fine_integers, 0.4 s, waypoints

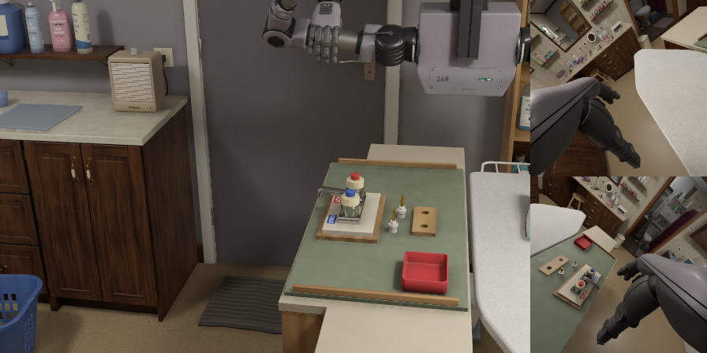R 305 -370 416, 0 0 -100, 100 0 0, 96, tips 15 -12 123, 26 105 124, 5 106 125, -16 106 122, -40 102 103. L 592 425 273, 0 0 -100, -100 0 0, 96, tips 15 12 123, 26 -105 124, 5 -106 125, -16 -106 122, -40 -102 103. Base. Camera 2307 -149 927, -90 -19 -40, -19 98 -4
30456,-37007,41649,22213,22214,-10,9600,1499,-1202,12307,2592,10540,12445,500,10631,12533,-1610,10615,12175,-3972,10200,10320,59234,42457,27291,22210,-22213,5,9600,1500,1195,12310,2592,-10540,12445,500,-10616,12531,-1612,-10637,12167,-3972,-10201,10319,0,0,0

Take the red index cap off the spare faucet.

30468,-36989,41648,22209,22220,-5,9600,1499,-1201,12307,2592,10539,12445,500,10631,12533,-1610,10615,12175,-3972,10200,10320,59247,42470,27325,22210,-22222,-3,9600,1500,1194,12310,2592,-10540,12445,500,-10616,12531,-1612,-10637,12167,-3972,-10201,10319,502,-4877,524
